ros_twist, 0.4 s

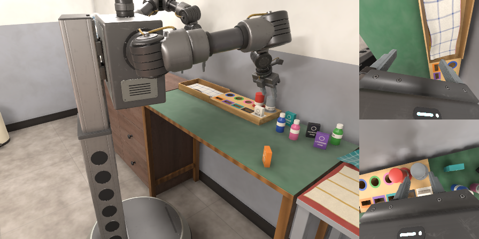R 671 -48 120, 45 13 -88, 27 -96 0, 48. L 436 317 167, 0 0 -100, 99 -16 1, 110. Base. Camera -97 -956 547, 30 84 -44, 94 -34 -2

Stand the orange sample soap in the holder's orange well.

right_twist: {linear: {x: -0.055, y: -0.046, z: 0.024}, angular: {x: 0.00, y: 0.07, z: -0.31}}
right_gripper: {position: 0.043}
left_twist: {linear: {x: 0.000, y: 0.000, z: 0.000}, angular: {x: 0.00, y: 0.00, z: 0.00}}
left_gripper: {position: 0.110}
cmd_vel: {linear: {x: 0.000, y: 0.000}, angular: {z: 0.000}}
